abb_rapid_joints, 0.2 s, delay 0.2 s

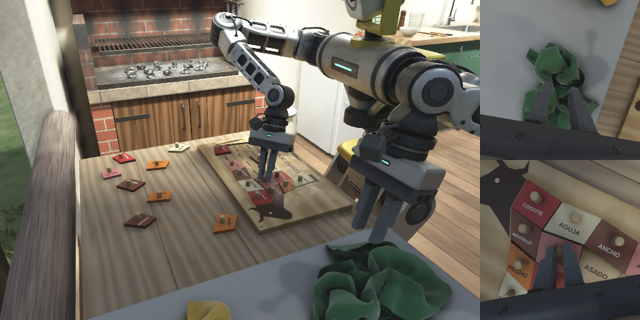R joints 104 16 -119 130 -120 56 79, 315 8 34, 27 26 -93, 71 -71 1, 10. L joints 130 103 -108 128 -92 100 34, 314 420 173, 25 4 -97, 15 -99 0, 25. Torso joints 389. Base. Camera 613 746 498, -26 -84 -47, -95 30 0
T_ROB_R: MoveAbsJ [103.6,16.5,-118.9,130.0,-120.4,56.5,78.9], vmax, fine, tool0;
T_ROB_R: g_MoveTo 10.5;
T_ROB_L: MoveAbsJ [129.5,102.9,-107.8,127.7,-92.3,99.7,33.5], vmax, fine, tool0;
T_ROB_L: g_MoveTo 24.7;
Set_torso [389.2];
Set_base [0.0,0.0,0.0];

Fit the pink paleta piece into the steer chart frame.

T_ROB_R: g_MoveTo 24.5;
